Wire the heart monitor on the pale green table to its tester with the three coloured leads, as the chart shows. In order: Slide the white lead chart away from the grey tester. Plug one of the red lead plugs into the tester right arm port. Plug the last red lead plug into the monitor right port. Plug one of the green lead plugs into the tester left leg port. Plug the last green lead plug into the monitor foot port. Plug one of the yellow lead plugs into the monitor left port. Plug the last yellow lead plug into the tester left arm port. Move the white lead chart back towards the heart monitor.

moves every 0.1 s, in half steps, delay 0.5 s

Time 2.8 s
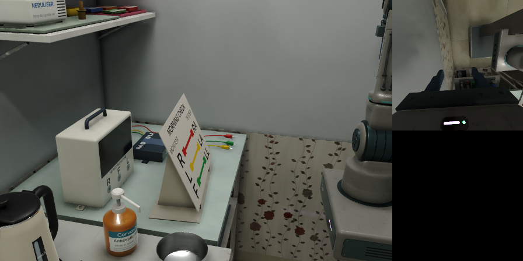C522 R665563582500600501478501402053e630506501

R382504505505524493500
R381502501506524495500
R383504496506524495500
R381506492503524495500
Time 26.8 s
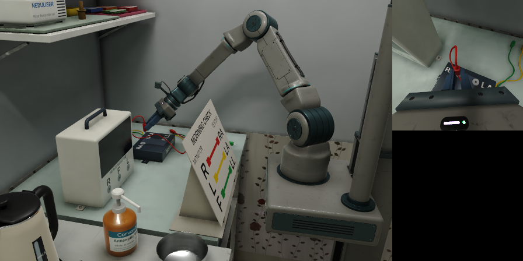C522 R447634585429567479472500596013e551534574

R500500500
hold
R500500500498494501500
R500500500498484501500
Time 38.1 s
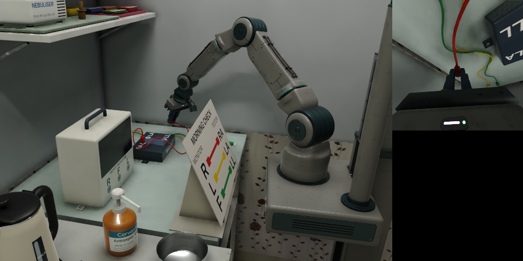C522 R469643634467589532431500427013e543537571

R477482379497478500500e511472460
R477494379498480501500e500478456
R474504378500484500500e487482451
R475514380500488500500e478488448
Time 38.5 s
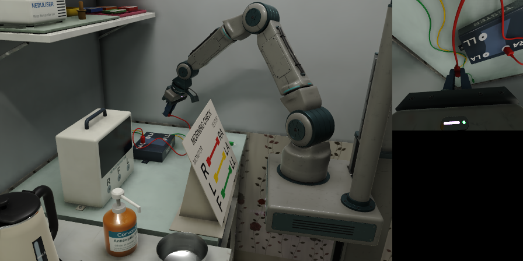C522 R466629614461589525446501416013e550525561

R475522383500490500500
R476530384500490500500
R476532384500492500500
R476532384498492501500
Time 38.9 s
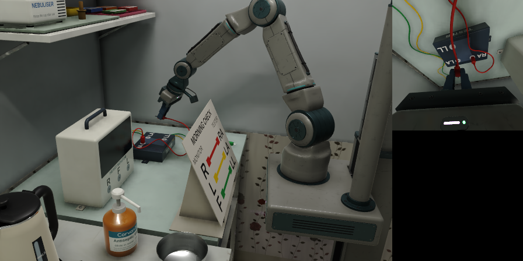C522 R462625590457589518460500408013e552519552

R475532383498492501500
R476534384500492500500
R476534384500492500500
R476532384500494500500
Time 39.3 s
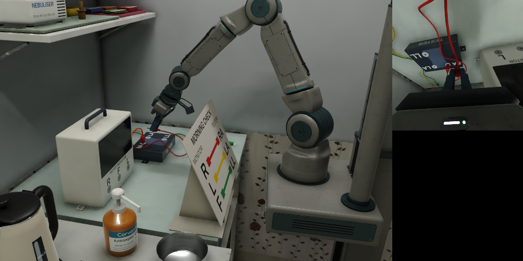C522 R456630563456589515468501405013e544517537

R475534386500494500500
R473536387500494500500
R473538392500496500500
R473536405
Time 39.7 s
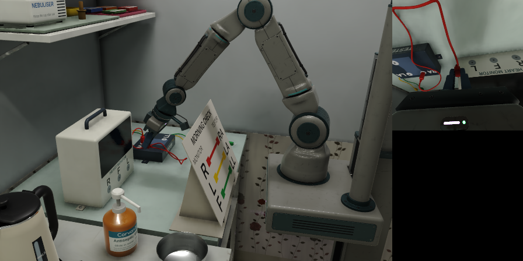C522 R452636542455589513473500404013e538518527

R475534417
R479528434
R485522450
R489514468
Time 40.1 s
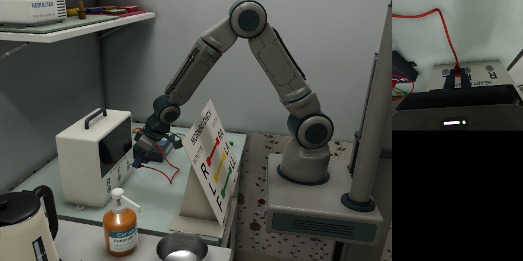C522 R448643519455589511477500403013e530522509

R493508480
R497504490
hold
hold
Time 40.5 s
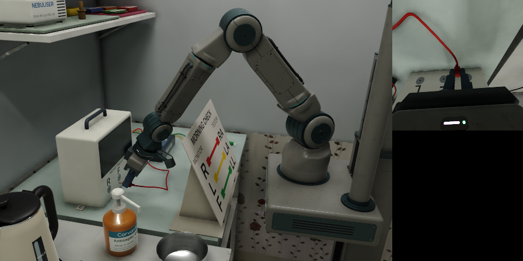C522 R443650502455589510478500402013e525528495

hold
hold
R496500501
R491498502
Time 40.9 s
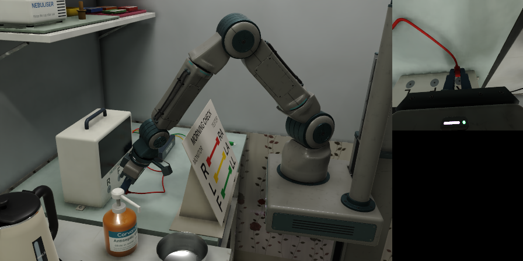C522 R441652497455589510478500402013e523531491

R488498502499500498500
R488498502
R488500505
R487500503
R487500503
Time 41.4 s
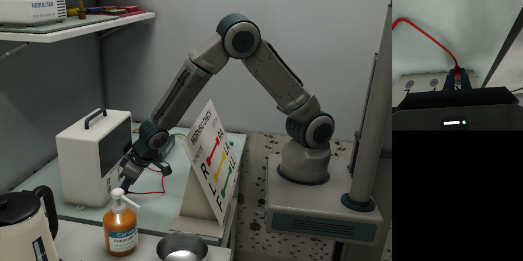C522 R441652497455589510478500402013e523531491

R488500505
R490500503
R487498503
R485500504
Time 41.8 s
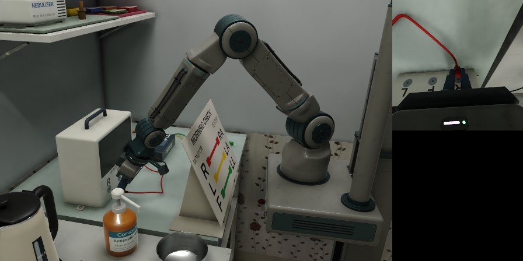C522 R439652497455589510478500402013e522531493

R485500504
R485500504
R483500504
R478500505
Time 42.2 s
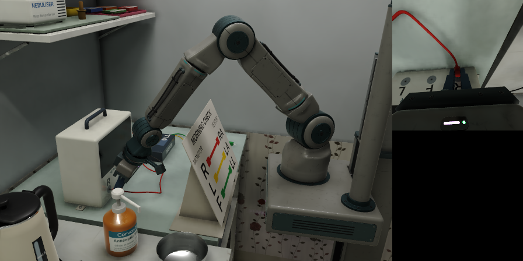C522 R436651498456589510478500402013e520532495

R478502505
hold
hold
R496500501
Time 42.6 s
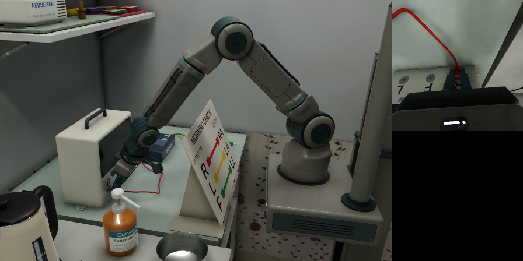C522 R435651498456589510478500402013e519533496

R503500500
R504500499
hold
hold
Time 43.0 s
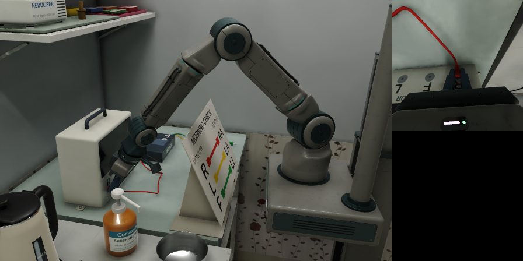C522 R434651498456589510478500402013e518534497

R503500500502500499525
hold
hold
hold
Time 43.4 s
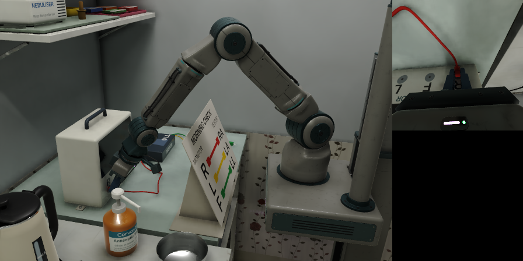C522 R434651498455589510478500402013e519533496

R503492500
R507478499
R517452504497502500500
R528428518493508498500
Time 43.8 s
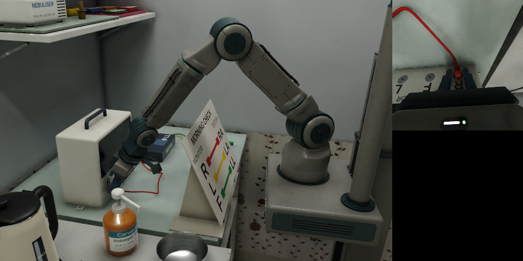C522 R434651498456589510478500402038e519533496

R541418539486516499500
R547426562480526498500
R551438577476530496500e560454588
R551444583473532496500
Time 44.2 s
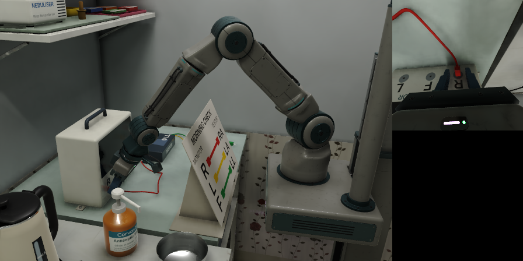C522 R435650498456589510478500402038e520532496

R551446585473534496500
R551446583473534496500
R551446580475534495500
R551446580476536496500
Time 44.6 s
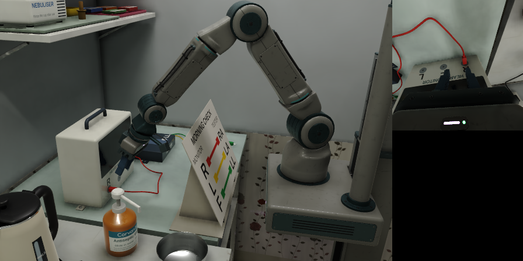C522 R442635505457590507468492406038e531521506

R551450580479536494500
R553454579484538493500
R552458574488538492500
R552462571489540491500
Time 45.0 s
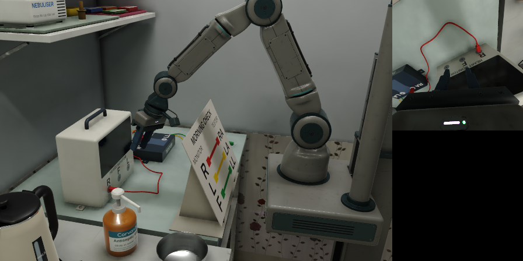C522 R451624522460592500447477418038e544514521

R551468567495540488500
R551474564498540486500
R550478557503540485500
R548484554506540485500
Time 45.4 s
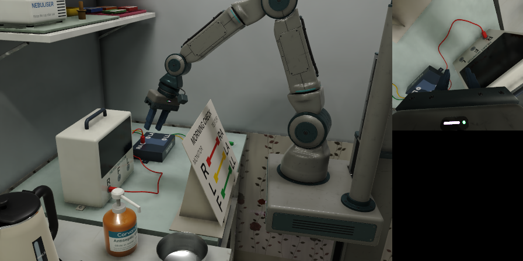C522 R462613538463593496428469438038e556510526

R545488548509538482500
R546490542510536481500
R545492541511536483500
R545492541511538483500
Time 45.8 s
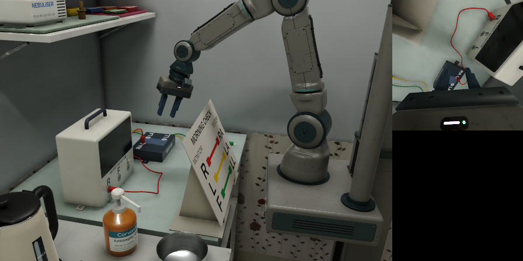C522 R472607552470595502412473462038e563508524

R545494541510538481500
R543498539510538481500
R542504538510538484500
R544506537510538484500
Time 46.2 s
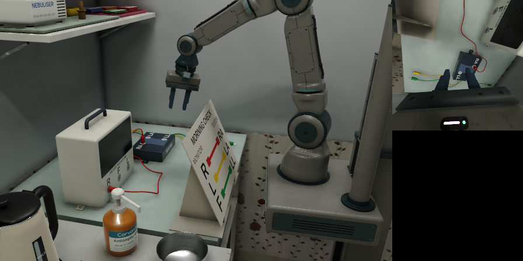C522 R481604562483598513402485486038e564507523

R544510537508538485500
R541516536508538485500
R539520535507538486500
R537524535507540486500
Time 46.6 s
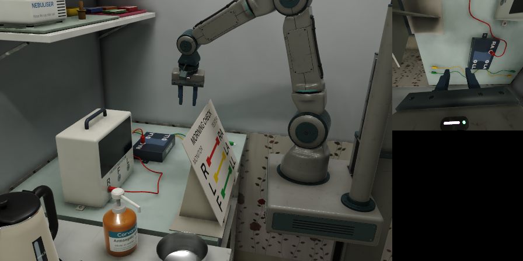C522 R490603570500597522401497512038e563508523

R535528533507540486500
R534532531507540489500
R536536530507540489500
R536538530507540489500
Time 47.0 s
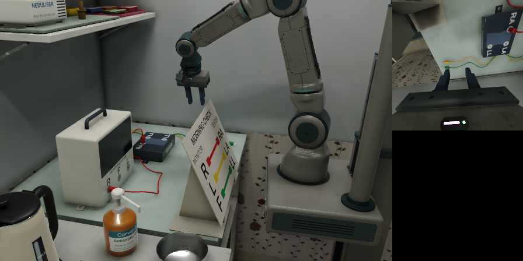C522 R499605578516595526407505538038e559509525

R533542530505542491500e463524534
R530542530506542492500e464526535
R533542530506540492500
R532542528505540491500
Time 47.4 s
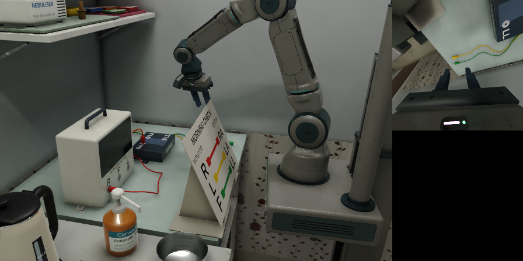C522 R506610584532592524422511562038e552512529

R532544528505540491500
R532544528505540491500
R532542528508540491500
R532542528508540491500
